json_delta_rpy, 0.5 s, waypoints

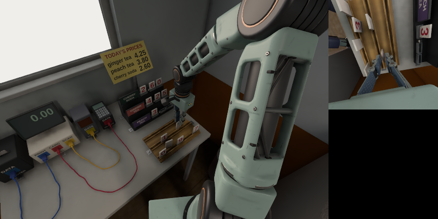R 457 11 65, 0 -1 -100, 81 59 0, 16. Base. Head -5 48. Camera -2 128 665, 67 -6 -74, -9 -100 0

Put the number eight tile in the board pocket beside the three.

{"arm": {"position": {"x": 0.0, "y": 0.0, "z": -10.0}, "rotation": {"roll": 0.0, "pitch": -0.1, "yaw": 0.5}, "grip": 0.00}, "base": {"forward": -0.2, "left": 0.2, "turn_left": 0.0}}
